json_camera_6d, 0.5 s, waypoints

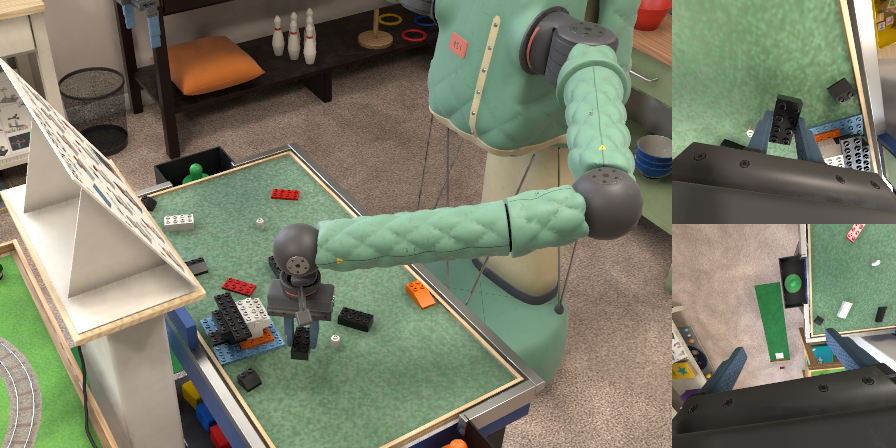R -427 -425 1898, -1 79 61, 60 49 -63, 110. L -61 207 1541, 0 79 61, -99 -8 10, 30. Base. Camera 1198, 1 -79 -61
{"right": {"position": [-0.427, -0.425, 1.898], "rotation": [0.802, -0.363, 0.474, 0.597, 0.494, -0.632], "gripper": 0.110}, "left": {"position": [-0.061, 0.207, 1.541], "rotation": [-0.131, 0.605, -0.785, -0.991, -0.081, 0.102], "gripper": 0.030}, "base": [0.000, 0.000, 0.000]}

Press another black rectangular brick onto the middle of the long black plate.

{"right": {"position": [-0.427, -0.425, 1.899], "rotation": [0.802, -0.362, 0.475, 0.597, 0.494, -0.632], "gripper": 0.110}, "left": {"position": [-0.159, 0.147, 1.574], "rotation": [0.183, 0.603, -0.777, -0.983, 0.107, -0.148], "gripper": 0.000}, "base": [0.000, 0.000, 0.000]}
